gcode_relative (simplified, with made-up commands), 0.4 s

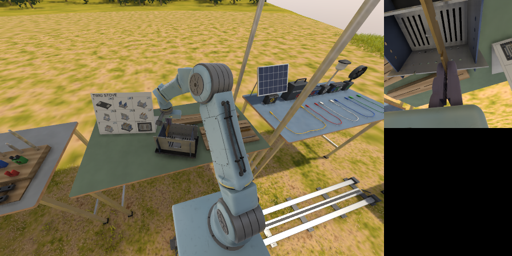R 580 156 216, 0 -1 -100, 34 94 -1, 2. Base. Camera 18 164 742, 67 -18 -72, -26 -97 0

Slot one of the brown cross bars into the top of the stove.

G91 G1 X-0.2 Y8.9 Z-9.0 A0.4 B-0.1 C-3.3 S0.0
